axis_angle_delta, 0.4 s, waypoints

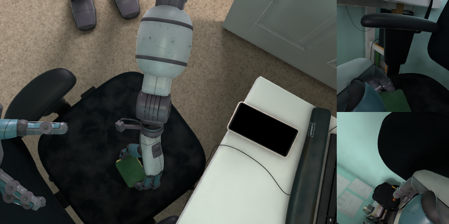R 671 -114 981, 55 83 -4, 83 -55 -4, 119, tips 21 -14 152, 30 130 154, 6 130 155. L 746 -13 526, 18 -59 -79, -96 -29 0, 77, tips 22 -9 153, 30 -105 154, 6 -108 155. Camera 688 114 1678, -7 2 -100, 26 96 0

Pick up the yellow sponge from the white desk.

right position: 0.0 0.0 0.0; thumb: 0.0 0.0 0.0
left position: 0.1 -0.5 -0.6; gripper: 6.2; thumb: 0.0 -0.4 0.0; index: 0.0 0.2 0.0; middle: 0.0 0.2 0.0
